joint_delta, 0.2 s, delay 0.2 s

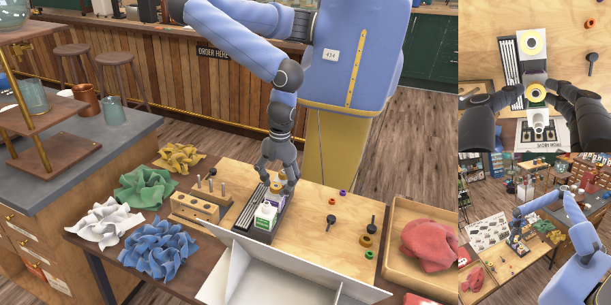R joints 108 26 -113 109 -70 10 88, 716 -65 143, 0 1 -100, 12 99 1, 38, tips 0 -31 176, 15 29 178, -15 30 178. Torso joints 643. Base. Camera 1486 165 803, -74 -38 -56, -45 89 -1

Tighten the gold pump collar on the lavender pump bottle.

R523487464497529518068501t500500500i500501500m500499500 T502 B500500500
